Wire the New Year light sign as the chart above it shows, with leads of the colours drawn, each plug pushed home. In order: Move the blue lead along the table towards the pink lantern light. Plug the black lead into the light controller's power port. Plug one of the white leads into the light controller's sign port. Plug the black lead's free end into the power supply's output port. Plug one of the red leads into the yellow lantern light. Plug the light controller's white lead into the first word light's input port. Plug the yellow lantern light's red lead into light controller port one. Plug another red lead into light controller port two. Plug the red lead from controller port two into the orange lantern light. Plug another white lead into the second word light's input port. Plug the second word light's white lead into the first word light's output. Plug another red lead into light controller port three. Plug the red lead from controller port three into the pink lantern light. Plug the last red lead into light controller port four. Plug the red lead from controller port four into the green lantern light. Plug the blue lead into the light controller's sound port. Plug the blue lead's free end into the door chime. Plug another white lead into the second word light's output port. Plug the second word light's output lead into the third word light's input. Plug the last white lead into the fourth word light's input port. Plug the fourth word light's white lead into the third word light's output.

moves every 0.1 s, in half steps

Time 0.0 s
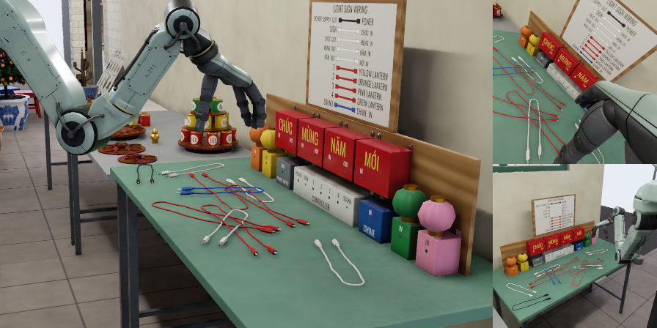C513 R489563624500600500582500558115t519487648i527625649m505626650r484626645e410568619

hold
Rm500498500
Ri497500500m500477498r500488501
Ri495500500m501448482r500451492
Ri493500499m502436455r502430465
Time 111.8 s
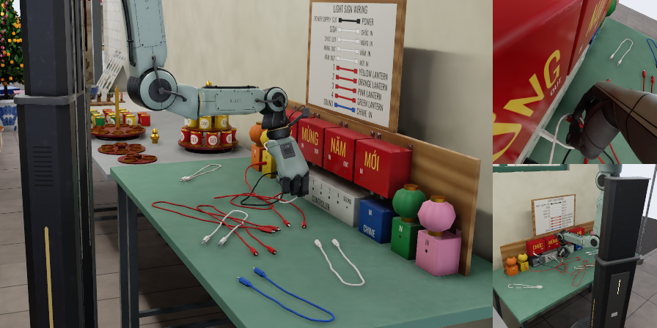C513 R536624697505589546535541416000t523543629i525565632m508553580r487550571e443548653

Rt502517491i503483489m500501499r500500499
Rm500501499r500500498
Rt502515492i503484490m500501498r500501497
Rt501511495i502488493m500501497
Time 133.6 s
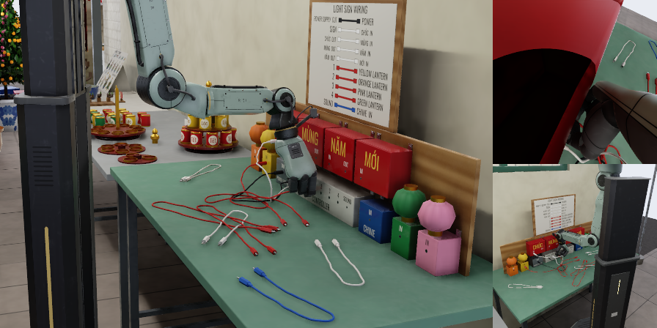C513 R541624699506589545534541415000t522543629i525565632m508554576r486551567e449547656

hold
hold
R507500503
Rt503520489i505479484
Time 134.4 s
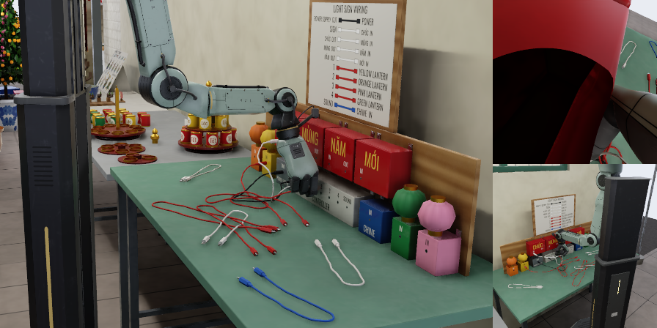C513 R542624699506589545534541415000t521544629i525565632m508554576r486551567e450547657

R515496508
R517496508
R520498509
R520500511
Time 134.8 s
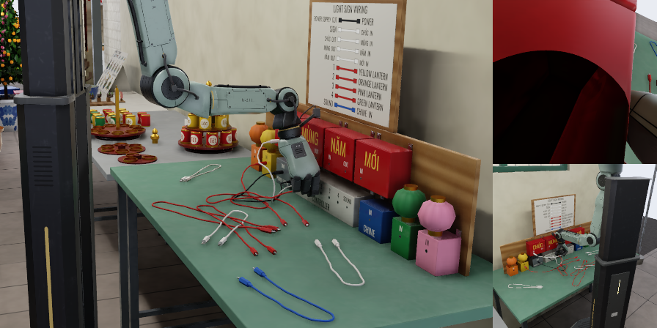C513 R543624699506589545534541415000t520544628i525565632m508554576r486551567e451547657

R518496510
R513492506
hold
R513496506
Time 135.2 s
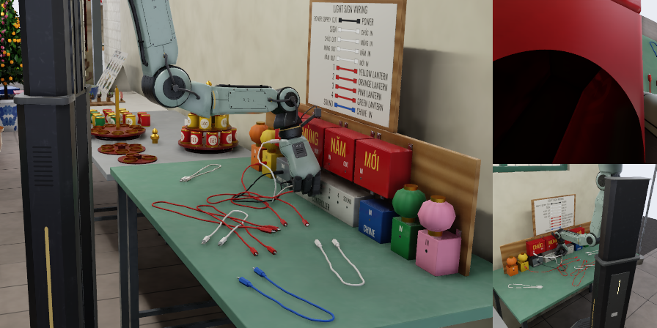C513 R543624699505589545534541415000t520544628i525565632m508554576r486551567e452547657

hold
hold
R507498505
R502498502
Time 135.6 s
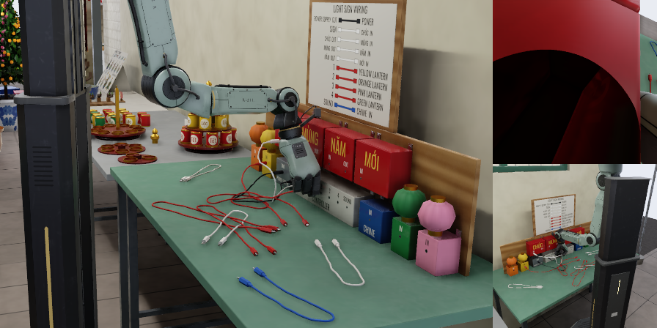C513 R543624700506589545534541415000t520544628i525565632m508554576r486551567e452547657

R496500499
R492500497
R492500497
hold
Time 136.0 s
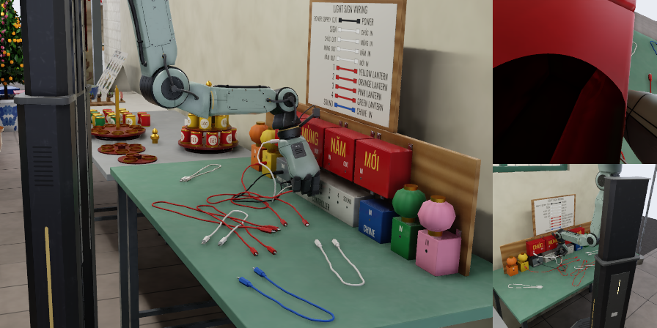C513 R543624699506589545534541415000t522544629i525565632m508554576r486551567e450547657

hold
hold
Rt502510495i502488492
R496502499t501500500i500499500
Rt500499500i500501500
